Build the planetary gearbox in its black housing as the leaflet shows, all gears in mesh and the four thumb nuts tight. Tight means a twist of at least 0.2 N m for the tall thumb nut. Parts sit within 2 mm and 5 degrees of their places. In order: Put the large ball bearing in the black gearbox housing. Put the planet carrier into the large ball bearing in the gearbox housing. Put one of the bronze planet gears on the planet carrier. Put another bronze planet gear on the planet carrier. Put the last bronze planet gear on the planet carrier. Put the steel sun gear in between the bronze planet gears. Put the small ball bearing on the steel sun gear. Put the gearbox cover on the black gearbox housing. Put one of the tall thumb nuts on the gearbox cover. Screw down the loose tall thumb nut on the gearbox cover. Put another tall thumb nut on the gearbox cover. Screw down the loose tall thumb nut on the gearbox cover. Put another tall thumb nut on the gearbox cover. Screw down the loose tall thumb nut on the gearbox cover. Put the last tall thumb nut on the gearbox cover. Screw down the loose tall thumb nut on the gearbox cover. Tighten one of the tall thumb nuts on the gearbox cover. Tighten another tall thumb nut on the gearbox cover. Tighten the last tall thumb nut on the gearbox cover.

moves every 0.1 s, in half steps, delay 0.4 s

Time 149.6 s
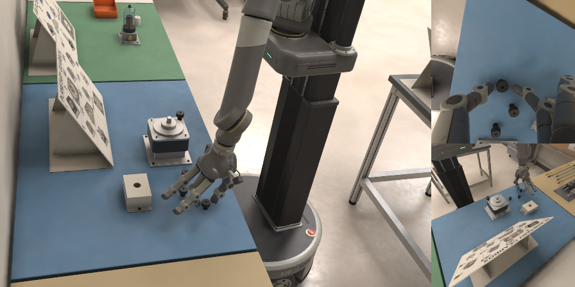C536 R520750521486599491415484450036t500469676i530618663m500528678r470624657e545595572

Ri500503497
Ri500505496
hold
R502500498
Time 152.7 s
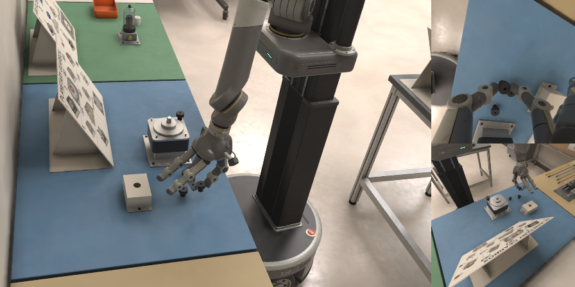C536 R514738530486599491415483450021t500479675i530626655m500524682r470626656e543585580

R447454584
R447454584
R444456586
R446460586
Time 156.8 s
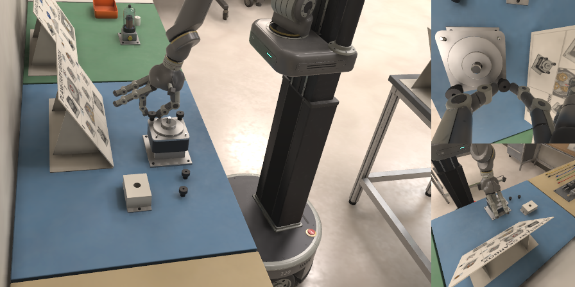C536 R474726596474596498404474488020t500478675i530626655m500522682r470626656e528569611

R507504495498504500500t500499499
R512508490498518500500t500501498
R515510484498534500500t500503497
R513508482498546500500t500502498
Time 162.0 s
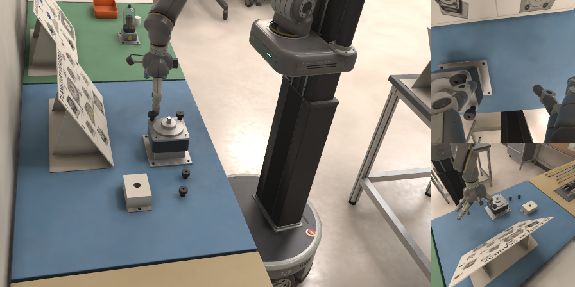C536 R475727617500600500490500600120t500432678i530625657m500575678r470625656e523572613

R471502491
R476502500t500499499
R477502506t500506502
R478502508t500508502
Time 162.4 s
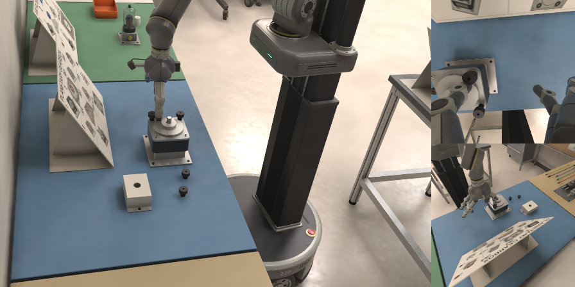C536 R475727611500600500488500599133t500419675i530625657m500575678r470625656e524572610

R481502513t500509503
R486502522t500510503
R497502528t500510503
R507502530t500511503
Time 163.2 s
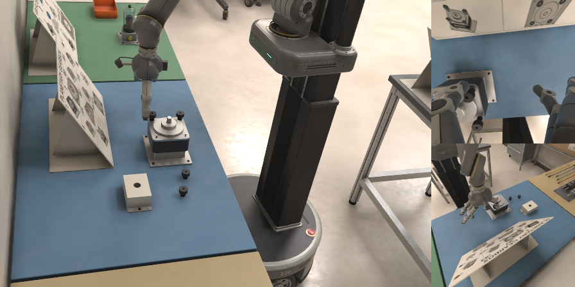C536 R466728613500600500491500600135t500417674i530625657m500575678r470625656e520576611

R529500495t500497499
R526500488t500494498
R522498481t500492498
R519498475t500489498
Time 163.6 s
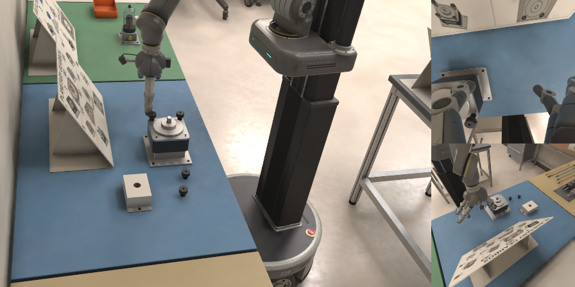C536 R469728618500600500492500600122t500430678i530625657m500575678r470625656e520574613

R507498469t500486497
R494498466t500483497
R481498466t500481496
R473500471t500479495
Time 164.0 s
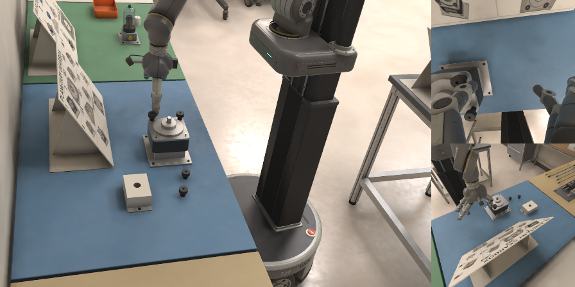C536 R475727616500600500491500600117t500434678i530625657m500575678r470625656e523572612

R464502473t500475494
R456502474t500471493
R447502479t500468492
R442504484t500466491
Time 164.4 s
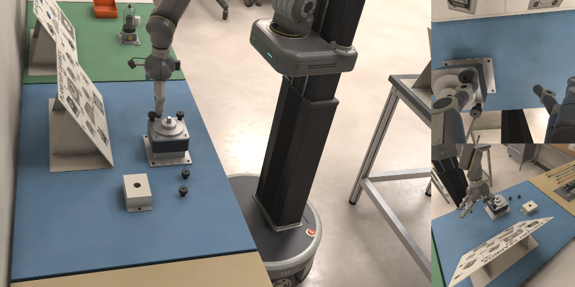C536 R476727613501600500488500599116t500436678i530625657m500575678r470625656e524572610

R439502489t500465490
R438502495t500467490
R443500498
R449498499t500477492
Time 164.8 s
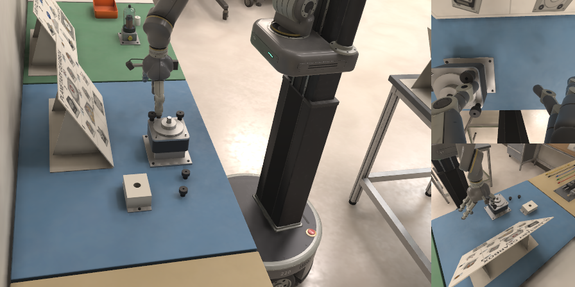C536 R475727613503600500482501598117t500435677i530625657m500575678r470625656e522574611

R459496501t500482493
R470494499t500487495
R480492497t500491497
R489492494t500494498
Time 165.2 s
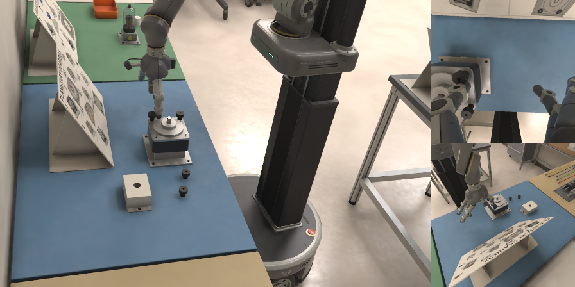C536 R473729616503600500477501597134t500418674i530625657m500575678r470625656e520575613

R496492487t500497499
R501492482t500499500
R504492478t500500501
R502492474t500500501
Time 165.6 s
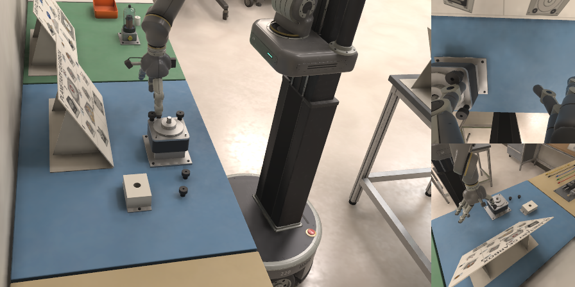C536 R473729619501600501479500598141t500411672i530625657m500575678r470625656e520574614

R495494471t500501500
R489496472t500502500
R484500477t500504500
R478500484t500505501
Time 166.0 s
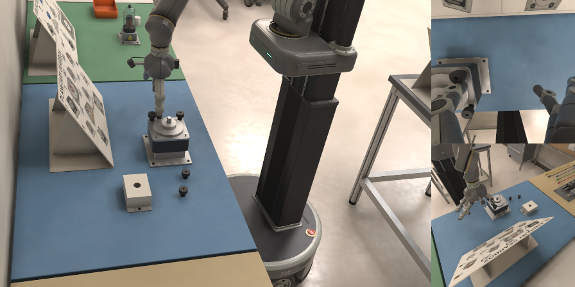C536 R476728616500600501485499599137t500415674i530625657m500575678r470625656e523572612

R475500492t500506501
R474502498t500506502
R475504506t500507502
R476502512t500508502
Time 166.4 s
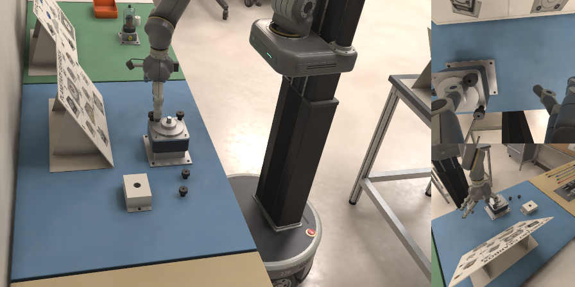C536 R474727610500600500488500599136t500416674i530625657m500575678r470625656e524573609

R480502519t500509502
R485502526t500510502
R495502530t500511502
R507502532t500512503
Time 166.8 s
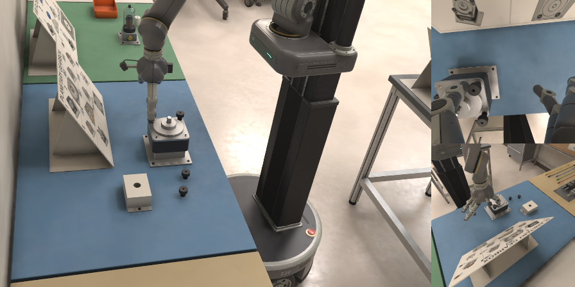C536 R470728609500600500489500599135t500417674i530625657m500575678r470625656e522575608

R520500528500498500500t500511503
R527500521
R521502508
Rt500499500
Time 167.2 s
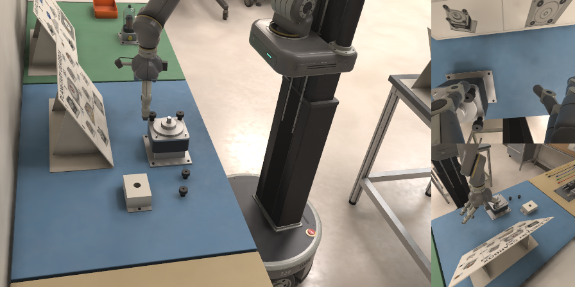C536 R465728614500600500491500600131t500420675i530625657m500575678r470625656e520576611

Rt500497499
Rt500495499
R507500497t500494498
R514500498t500492498
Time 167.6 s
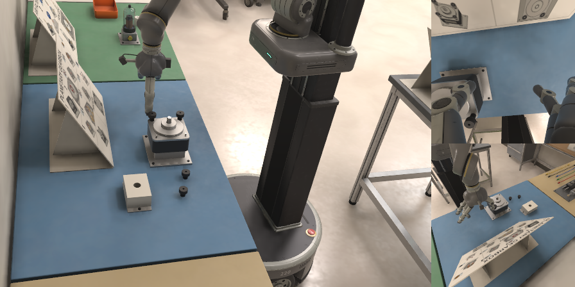C536 R468728618500600499492501600122t500430678i530625657m500575678r470625656e520574613

R523498498t500491498
R528498493t500489498
R527498486t500488497
R524496478t500487497
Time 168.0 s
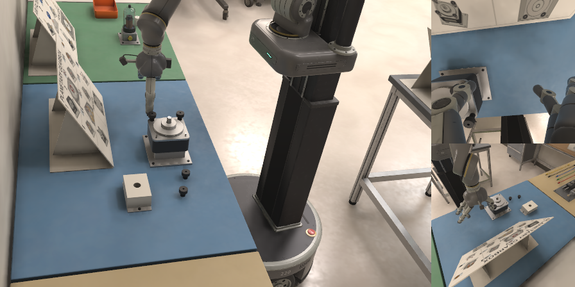C536 R469728618500600499491500600122t500430678i530625657m500575678r470625656e520574613

R518496469t500485496
R506498465t500483496
R492498464t500481496
R479498468t500480495
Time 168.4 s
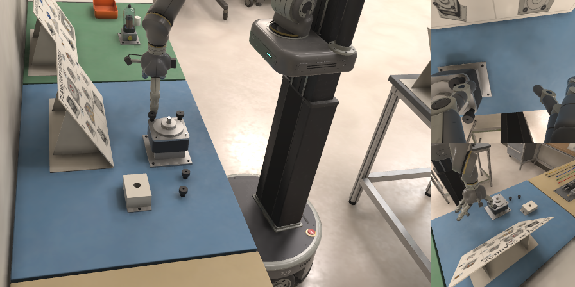C536 R473728618500600500491500600122t500430677i530625657m500575678r470625656e522573613

R471500467t500476494
R463502469t500475494
R463502490t500487496
R477504506t500504501
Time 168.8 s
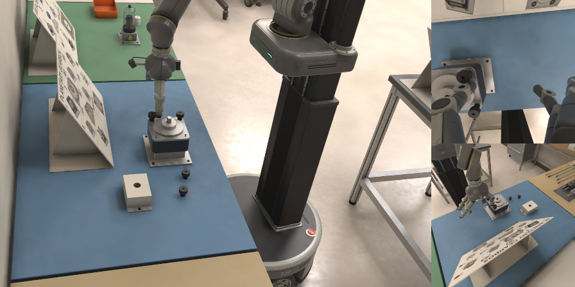C536 R476727614500600500488500599120t500432677i530625657m500575678r470625656e524572611

R480500513t500512503
R483500515t500513504
R486502520t500510503
R495502528t500510503
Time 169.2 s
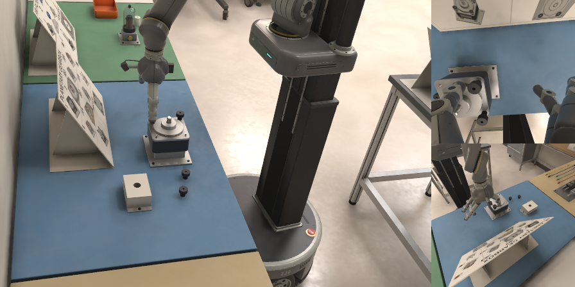C536 R470728609500600500489500599143t500409672i530625657m500575678r470625656e523575608

R507502528t500510503
R518502523t500512503
R527502519t500511502
R534500512
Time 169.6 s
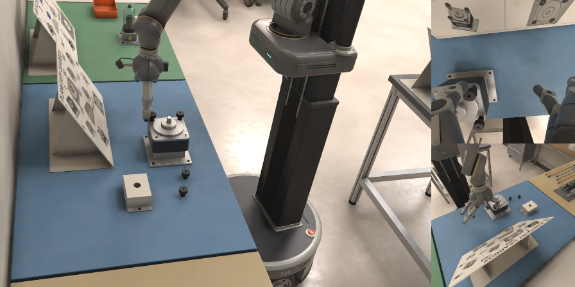C536 R466728612500600500490500600136t500416674i530625657m500575678r470625656e520576610

R536500502
R529498495t500498500
R526498488t500495499
R524498480t500492499
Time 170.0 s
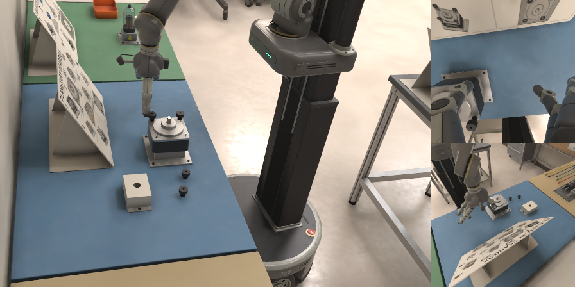C536 R467728617499600499493501600126t500426677i530625657m500575678r470625656e520575613

R519498473t500490498
R507498469t500486498
R494500466t500483497
R481500468t500481496
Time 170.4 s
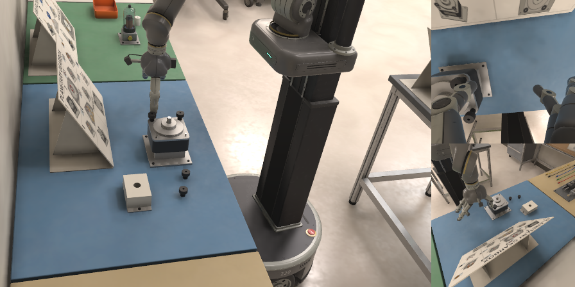C536 R473728618500600500491500600119t500432678i530625657m500575678r470625656e522573613

R471500471t500478496
R462502471t500475495
R456502474t500471494
R449504479t500468492
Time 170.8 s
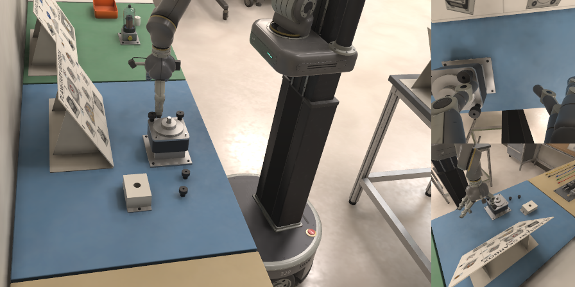C536 R476728614500600500489500599117t500434678i530625657m500575678r470625656e524572611

R442504482t500465491
R439504489t500464490
R438502493t500464489
R444500496t500466489
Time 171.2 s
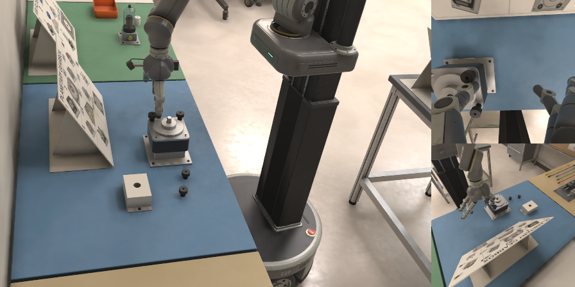C536 R475728613502600500483501599115t500436678i530625657m500575678r470625656e522574611

R452500498t500470489
R462498497
R472494495t500479491
R483492491t500483493
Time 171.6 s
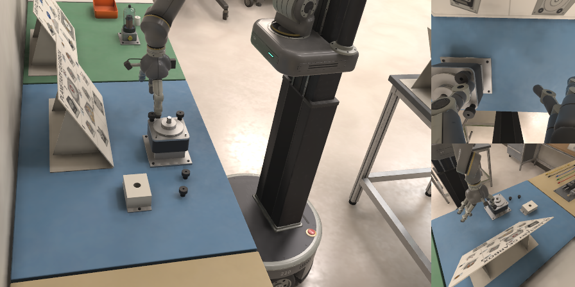C536 R473728616503600499478501597126t500425677i530625657m500575678r470625656e520575613

R492492488t500486494
R499492484t500489496
R504490478t500491497
R505490472t500492497
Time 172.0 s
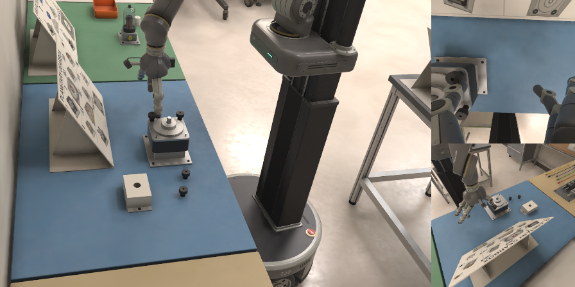C536 R473729619502600500478500597139t500413673i530625657m500575678r470625656e519574614

R506492467t500491497e511494496
R496494467t500494498
R490498474t500499500
R487502480t500509503
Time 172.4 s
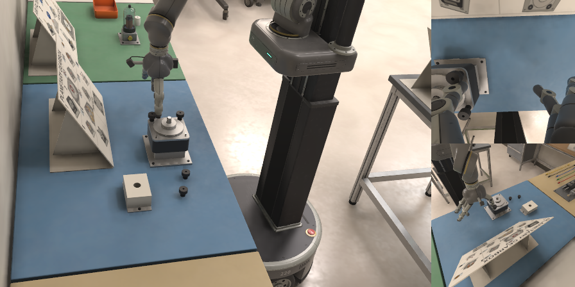C536 R474728618500600501485499599137t500415674i530625657m500575678r470625656e522573613

R485502483t500513504
R480502488t500512503
R476502496t500509502
R475502504t500509502
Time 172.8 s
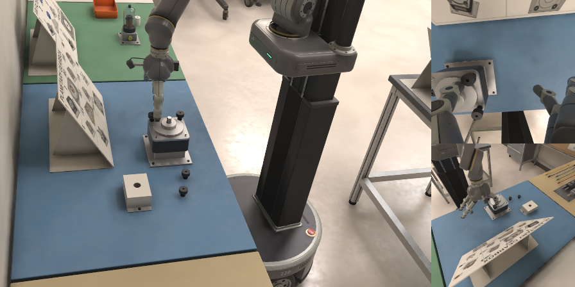C536 R474727611500600500489500599143t500408672i530625657m500575678r470625656e524573610

R472502507t500509502
R473502518t500509502
R475502526t500509502
R482502535
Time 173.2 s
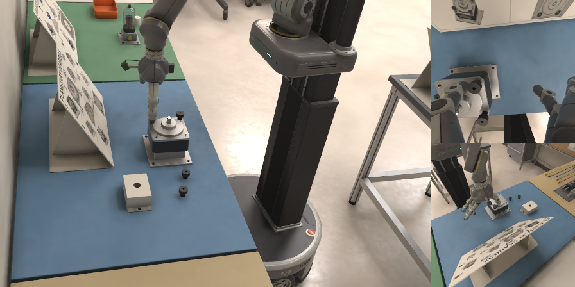C536 R471728609500600500490500599135t500417674i530625657m500575678r470625656e523575609

R489500539t500502501
R498500526t500497500
hold
R500500500t500497499
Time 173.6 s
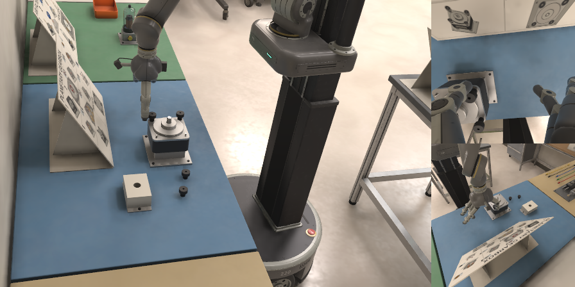C536 R465728612500600500490500600128t500424676i530625657m500575678r470625656e519577610

Rt500498499
hold
hold
R500474500t500509500m500491500
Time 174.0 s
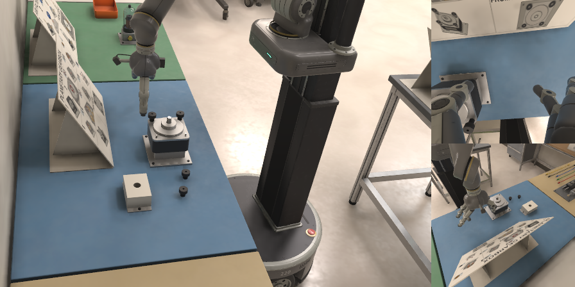C536 R463728618500600499490501600127t500424677i530625657m500575678r470625656e518576613

R501450496500498502500t500513500m500487500
R508442479500486514500m500487500
R515452460499470526500m500487500
R519472447498462532500t500504500m500487500
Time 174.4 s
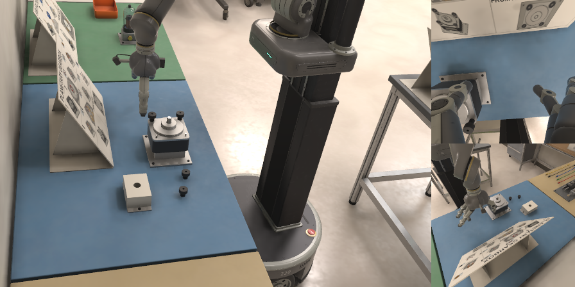C536 R463728617500600500490500599129t500423676i530625657m500575678r470625656e519575613

R520494443496458532500t500504500m500487500
R520504443496456532500t500507500m500488500
R523506437496452532500t500509500m500488500
R527506428497446528500t500510500m500488500
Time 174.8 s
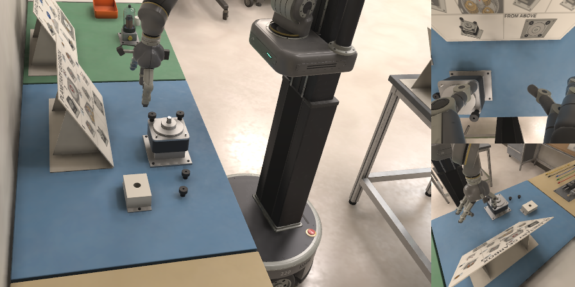C536 R465717611486599498475499597101t500434676i530625657m500559678r470625656e530565616

R530508420498442524500t500510500m500488500
R532514418503438519500t500509500m500488500
R535516417507438516500t500511500m500489500
R539520417512438514500t500512500m500495500
